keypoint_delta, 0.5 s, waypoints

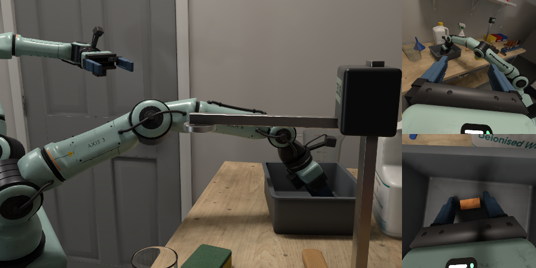R 305 375 915, 55 83 11, 20 0 -98, 64. L -255 49 1158, 65 19 -73, -75 3 -66, 94. Camera 401, 0 21 98, 100 1 0

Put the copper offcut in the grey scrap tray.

R452383490 L500500500
